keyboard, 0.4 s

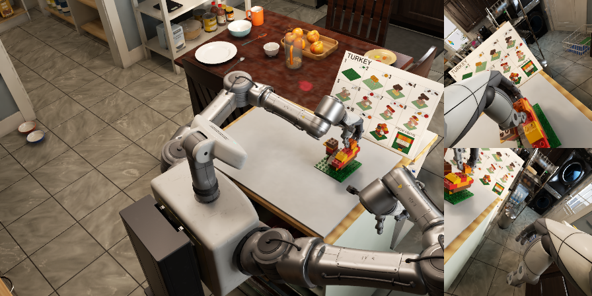R 373 1135 866, 0 100 0, 80 0 60, 74, tips 11 6 134, 25 96 135, 7 96 135, -11 43 71. L 337 1136 1230, 1 100 0, -75 1 -66, 26, tips 15 -29 133, 25 -71 135, 7 -71 135, -11 -47 60. Base. Camera 1291, -8 67 74, 99 11 0

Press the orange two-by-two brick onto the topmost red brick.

L> a9 f11 s1 x15 thumb 0 0 1
